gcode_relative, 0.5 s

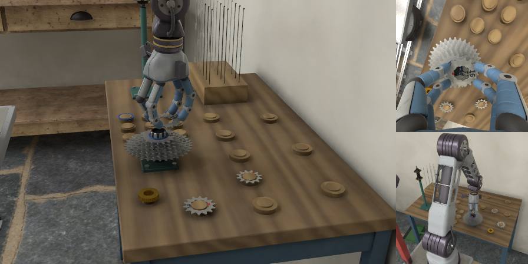R 745 12 111, -3 6 -100, 88 47 0, 44, tips 18 -29 146, 18 31 146, -18 30 146, -18 -31 147. Base. Camera 598 -937 519, 20 88 -42, 98 -22 1

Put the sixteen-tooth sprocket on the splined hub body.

G91 G1 X-12.5 Y-7.6 Z-11.9 A0.9 B0.7 C-24.1 S28.9
